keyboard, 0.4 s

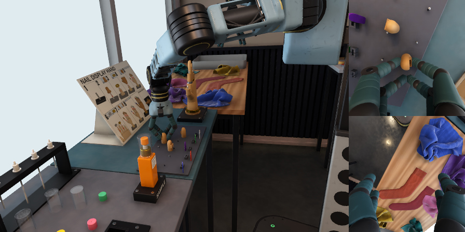R 296 157 1432, 0 100 0, -96 0 -28, 112, tips 19 -66 131, 19 66 131, -19 66 131, -19 -66 131. L -68 400 856, 0 100 0, -100 0 -3, 15, tips 19 14 130, 19 -17 131, -19 -6 128, -19 6 128. Base. Camera 1275, -3 36 93, 100 7 0

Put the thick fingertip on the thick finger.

L> d9 r28 w14 k2 e18 x15 middle 0 -1 0 ring 0 1 0
